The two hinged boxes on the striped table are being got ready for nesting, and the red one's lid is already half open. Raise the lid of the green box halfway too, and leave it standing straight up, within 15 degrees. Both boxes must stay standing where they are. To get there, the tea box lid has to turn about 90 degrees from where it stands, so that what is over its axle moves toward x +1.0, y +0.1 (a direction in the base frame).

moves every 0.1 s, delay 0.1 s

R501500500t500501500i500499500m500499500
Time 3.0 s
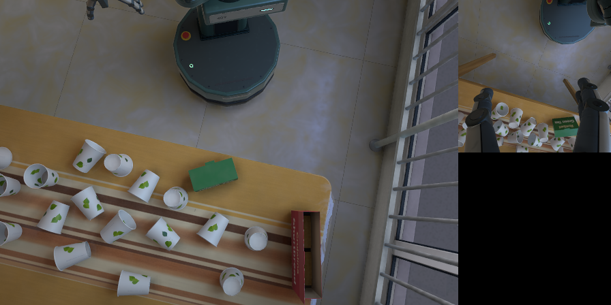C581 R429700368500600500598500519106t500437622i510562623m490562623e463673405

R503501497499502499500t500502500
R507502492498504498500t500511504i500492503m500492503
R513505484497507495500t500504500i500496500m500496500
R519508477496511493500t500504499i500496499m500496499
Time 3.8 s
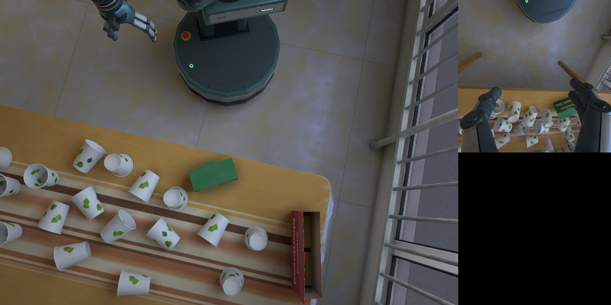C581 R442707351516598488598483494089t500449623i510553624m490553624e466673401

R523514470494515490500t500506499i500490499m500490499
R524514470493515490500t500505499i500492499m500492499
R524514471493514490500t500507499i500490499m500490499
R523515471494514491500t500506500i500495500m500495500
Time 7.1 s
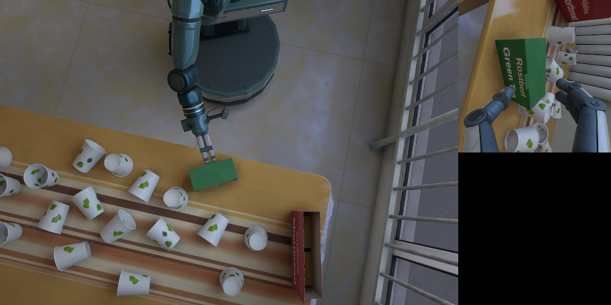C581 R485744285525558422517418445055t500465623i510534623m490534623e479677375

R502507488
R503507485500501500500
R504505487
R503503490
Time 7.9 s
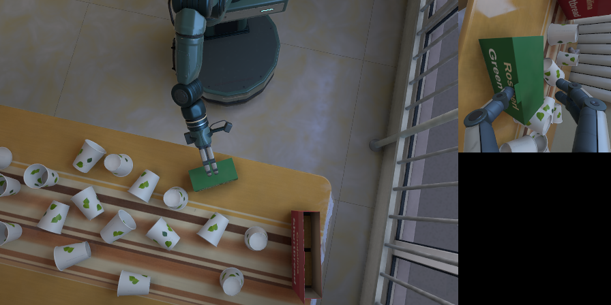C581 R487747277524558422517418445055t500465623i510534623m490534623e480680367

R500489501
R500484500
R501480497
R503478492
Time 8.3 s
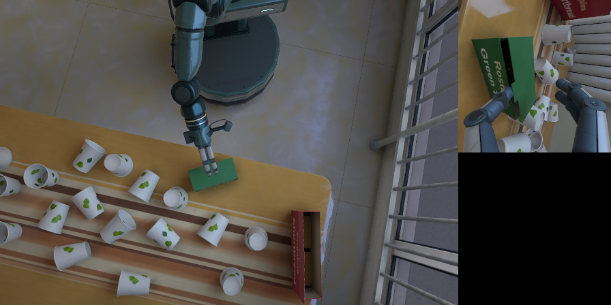C581 R488741276524558422517418445055t500465623i510534623m490534623e481679370

R505477488
R505479484
R506483482
R506487481
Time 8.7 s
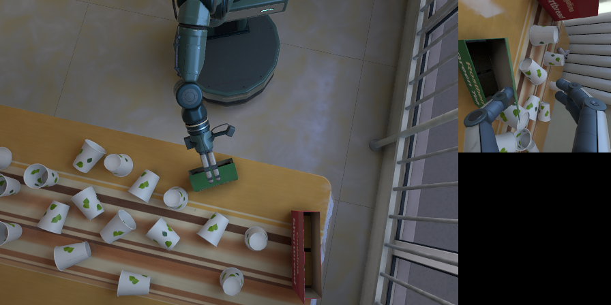C581 R490732269524558422517418445055t500465623i510534623m490534623e484679367

R505491482
R504495485
R504497489
R502498495
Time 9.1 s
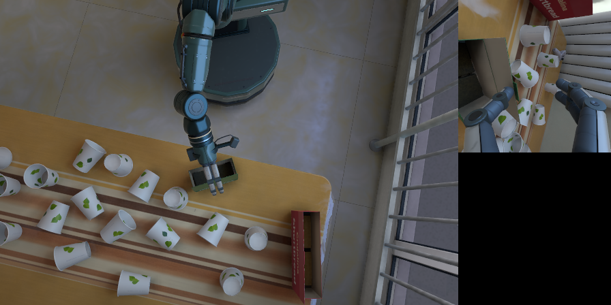C581 R492730262524558422517418445055t500465623i510534623m490534623e486682362

hold
hold
R498497506t500496500i500504500m500504500
R497495512
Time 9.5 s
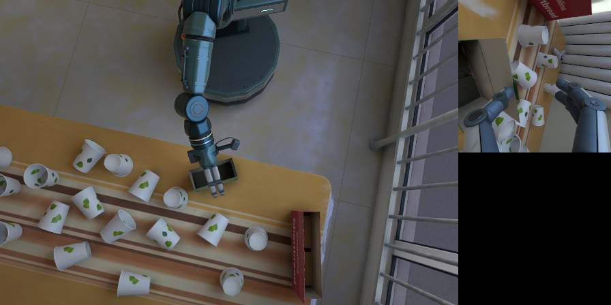C581 R492729262524558422517418445056t500464623i510535623m490535623e486682362

R495490518t500488500i500512500m500512500
R494486522t500496500i500504500m500504500
R493482524t500490500i500510500m500510500
R493479523t500497500i500503500m500503500
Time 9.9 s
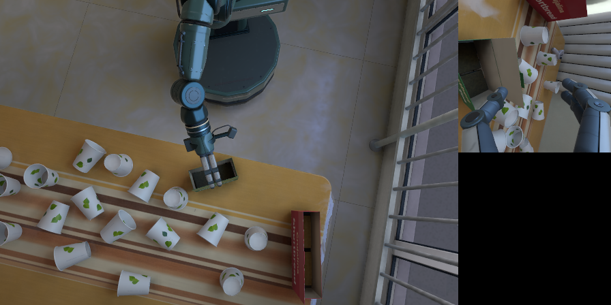C581 R489724271524557422517418445073t500456623i510543623m490543623e485677371

R494479521t500489500i500511500m500511500
R494480518t500484500i500517500m500517500
R496483513
R497486509t500491499
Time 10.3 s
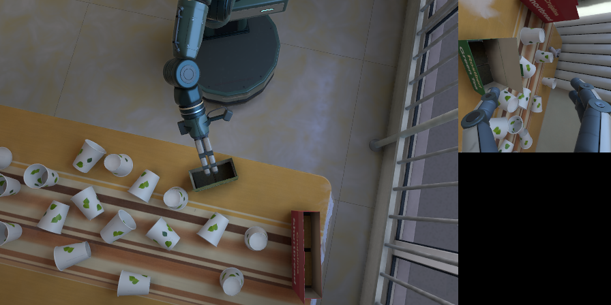C581 R487715279524557422517418445106t500439623i510560624m490560624e485674379

R498492505
hold
hold
hold
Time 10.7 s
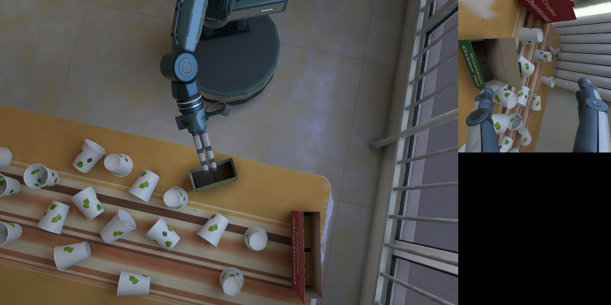C581 R486713280524558422517418445106t500437622i510563623m490563623e485674380

hold
hold
hold
hold
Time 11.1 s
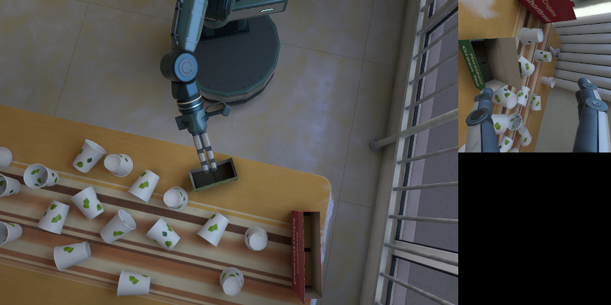C581 R486713280524558422517418445106t500436622i510563623m490563623e485674380

hold
hold
hold
hold
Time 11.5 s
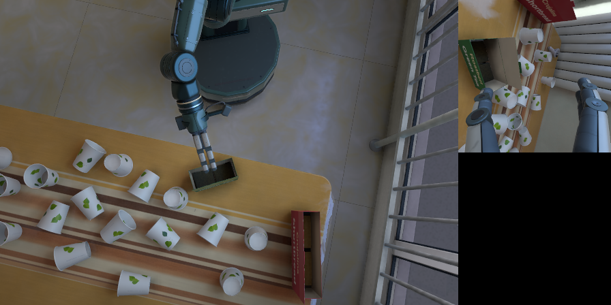C581 R486713280524558422517418445106t500436622i510563623m490563623e485674380

done
